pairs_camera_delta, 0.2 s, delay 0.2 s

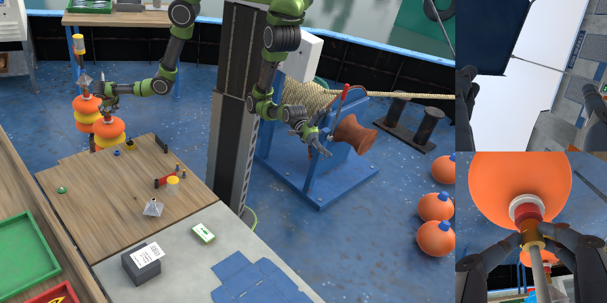R -675 -222 2205, -40 48 78, -83 18 -53, 19, tips 0 -19 144, 12 17 145, -12 18 146. L 335 -63 1323, 30 5 -95, 10 99 9, 126, tips 0 75 145, 12 -74 147, -12 -74 147. Base. Camera 2178, 10 -77 -63

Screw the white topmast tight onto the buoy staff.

R: position x=+0 y=+0 z=-2 rotation rx=-5.2 ry=+38.9 rz=+30.1 grip=-14 thumb thumb_x=+0 thumb_y=+3 thumb_z=-1 index index_x=+0 index_y=-2 index_z=-1 middle middle_x=+0 middle_y=-2 middle_z=-1 | L: position x=-1 y=-1 z=+0 rotation rx=+0.0 ry=+0.0 rz=+0.0 | base forward=+0 left=+0 turn_left=+0.0
